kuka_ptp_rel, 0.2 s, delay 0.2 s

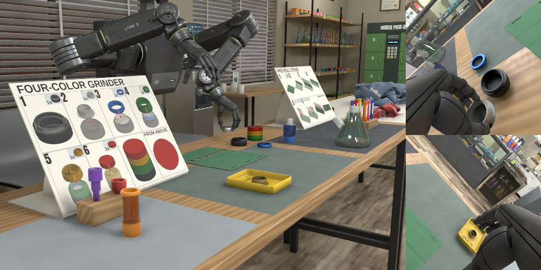R joints 65 82 -44 124 75 -81 39, 451 -341 250, 0 0 -100, 100 0 0, 81, tips 13 -10 103, 18 89 104, 3 89 105, -11 90 102, -24 88 86. L joints 114 8 -132 134 -130 72 -39, 373 26 59, 0 0 -100, -100 -6 0, 30, tips 12 -17 104, 18 -60 106, 3 -60 106, -10 -53 102, -23 -55 92. Torso joints 650. Base. Camera 1016 -1427 319, -45 87 -18, 89 46 0

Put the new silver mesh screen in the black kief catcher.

R: PTP_REL {A1 -0.01, A2 1.10, A3 0.26, A4 0.94, A5 0.59, A6 0.41, A7 0.27}
L: PTP_REL {A1 0.15, A2 -0.29, A3 0.32, A4 0.78, A5 0.05, A6 0.82, A7 0.75}
L: GRIP(15.7)
SET_base({forward 22.5, left 4.9, turn_left -2.77})
